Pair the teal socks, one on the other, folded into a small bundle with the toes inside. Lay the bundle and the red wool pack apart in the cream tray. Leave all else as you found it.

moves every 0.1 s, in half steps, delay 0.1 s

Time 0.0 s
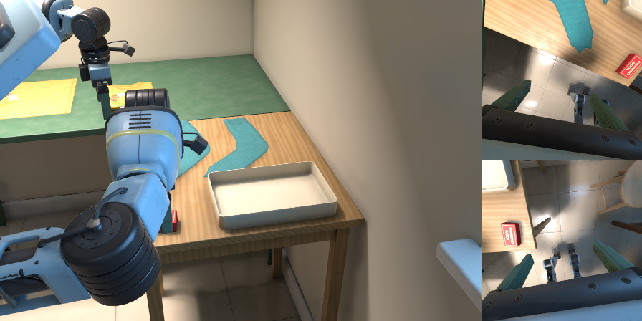C532 R461646437499600501535501406110e461603361 L413639538500600499535499406110e336580553

hold
B500501500
B501503500
B503506499
B504509498
B506512498
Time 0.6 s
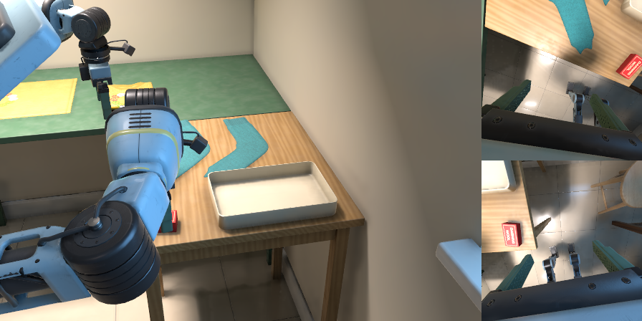C532 R461646438500600501535501406110e461603363 L413639539500600499535499406110e336580554

B507515498
B508518498
B509520497
B510523496
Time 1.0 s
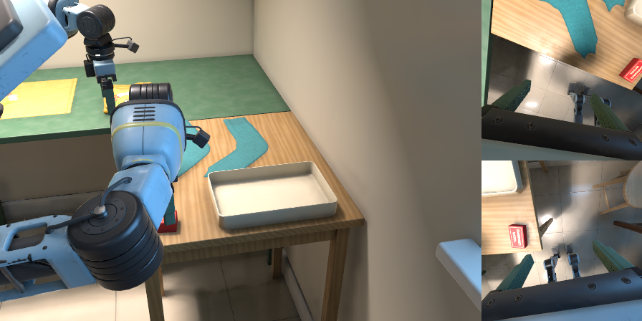C532 R461646444499600501534501406110e461603369 L414639545500600499534499406110e338580561

B511525496
B512528496
B513530496
B514531496
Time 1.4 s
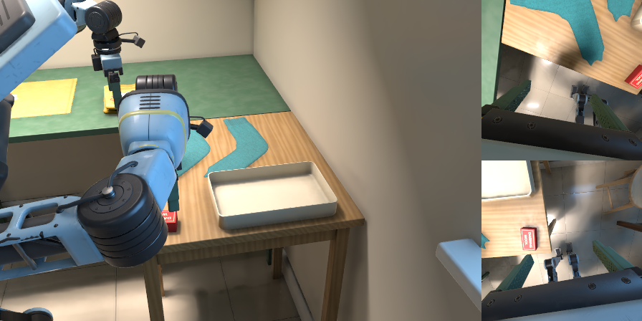C532 R462646455500600501533501406110e461603379 L416639556500600499533499406110e340580573

B515533495
B516535495
B516536495
B516537495
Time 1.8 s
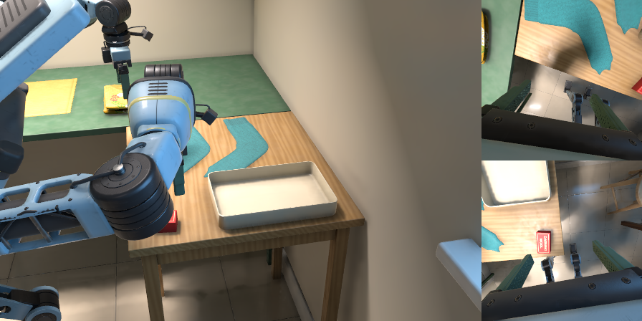C532 R464646469500600501532501405110e462603393 L419639571500600499532500405110e343580589

B517538494
B518538494
B518538494
B517539494
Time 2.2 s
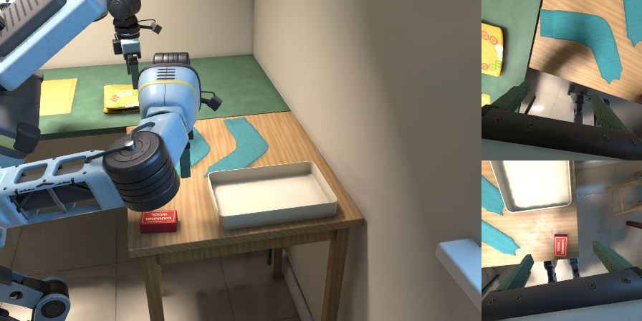C532 R466646485500600501530501405110e462603409 L423639588500600499530499405110e348580607

B517539494
B517539495
B517538495
B517537495
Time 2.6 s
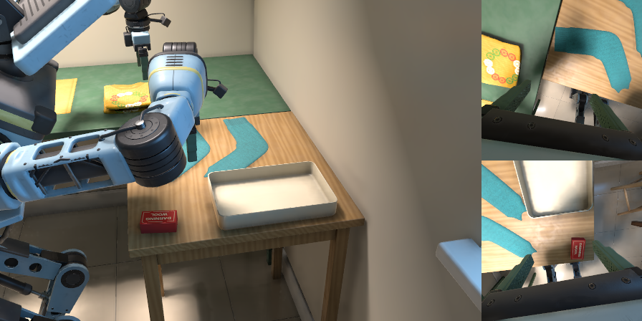C532 R468646501500600501528501404110e463603426 L427639605500600499529499404110e352580625

B517536494
B516535495
B515534495
B514532495
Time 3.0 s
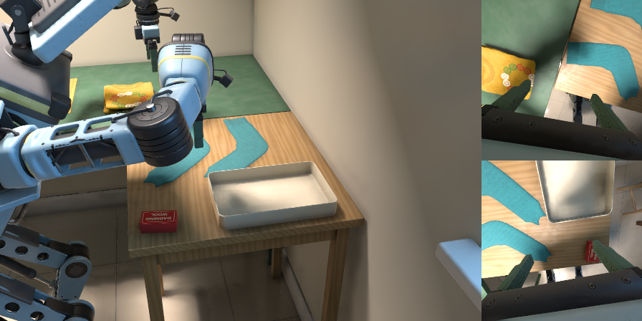C532 R471646517500600501527501404110e465603442 L432639621500600499527499404110e357580643

B513530495
B513528496
B512526497
B511524497
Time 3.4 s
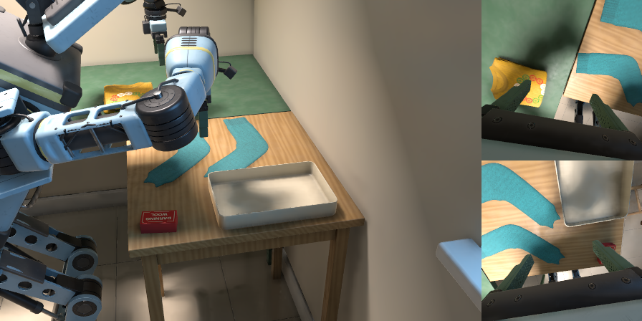C532 R473646530500600501525501403110e466603455 L435639635500600499526499403110e361580657

B509521497
B508519497
B507516497
B506513498
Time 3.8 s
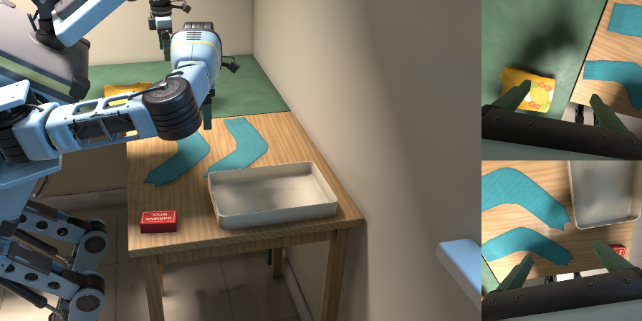C532 R475646539500600501525501403110e467603464 L438639644500600499525499403110e364580667

B505510499
B503507499
B501504499
hold
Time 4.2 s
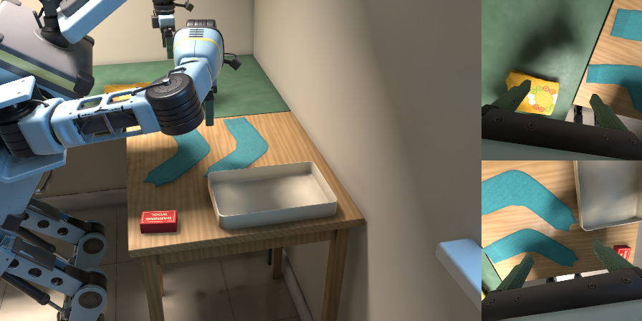C532 R476646544500600501524501403110e468603468 L440640649500600499524499403110e365580672

hold
hold
hold
hold
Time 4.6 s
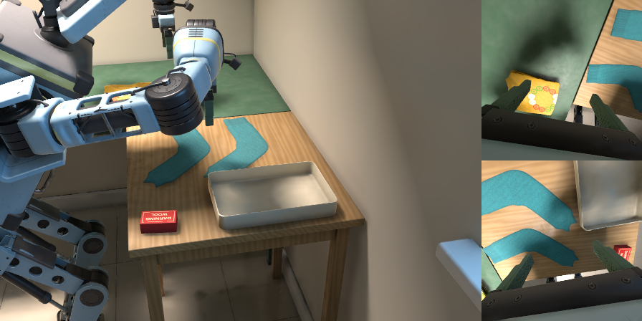C532 R476646544500600501524501403110e468603469 L440639649500600499524499403110e365580673

R503512498500516500460 L500500500500500500460
R509524495500534500460 L500500500500500500460
R513534495500546500460 L500500500500500500460
R515538494500554500460 L500500500500500500460
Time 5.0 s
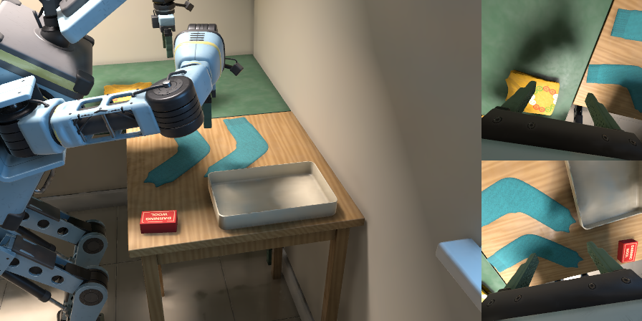C532 R477649543500600501507501400083e468604468 L440639649500600499524499403085e365580673

R515540494499556498460 L500500500500500500460
R515540494499556498468 L500500500500500500467
R515546494500554500500e501514495
R515552494500548500500e501518495
